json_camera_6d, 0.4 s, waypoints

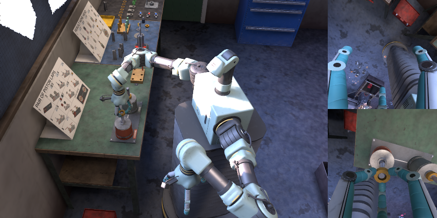R -229 17 1616, -2 69 73, 34 -68 65, 31, tips 0 -24 146, 20 12 146, -21 11 146. L 79 299 1095, -2 68 73, -87 -37 32, 142, tips 0 82 147, 71 -41 147, -71 -41 147. Base. Camera 1390, 2 -68 -73
{"right": {"position": [-0.229, 0.017, 1.616], "rotation": [-0.941, -0.256, 0.220, 0.337, -0.682, 0.649], "gripper": 0.031, "thumb": [0.000, -0.024, 0.146], "index": [0.020, 0.012, 0.146], "middle": [-0.021, 0.011, 0.146]}, "left": {"position": [0.079, 0.299, 1.095], "rotation": [-0.493, 0.633, -0.598, -0.870, -0.373, 0.322], "gripper": 0.142, "thumb": [0.000, 0.082, 0.147], "index": [0.071, -0.041, 0.147], "middle": [-0.071, -0.041, 0.147]}, "base": [0.000, 0.000, 0.000]}

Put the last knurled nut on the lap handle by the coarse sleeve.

{"right": {"position": [-0.231, 0.054, 1.657], "rotation": [-0.941, -0.257, 0.219, 0.337, -0.675, 0.657], "gripper": 0.016, "thumb": [0.000, -0.004, 0.136], "index": [-0.005, -0.002, 0.130], "middle": [0.003, -0.004, 0.131]}, "left": {"position": [0.079, 0.299, 1.095], "rotation": [-0.493, 0.632, -0.598, -0.870, -0.372, 0.323], "gripper": 0.142, "thumb": [0.000, 0.082, 0.147], "index": [0.071, -0.041, 0.147], "middle": [-0.071, -0.041, 0.147]}, "base": [0.000, 0.000, 0.000]}
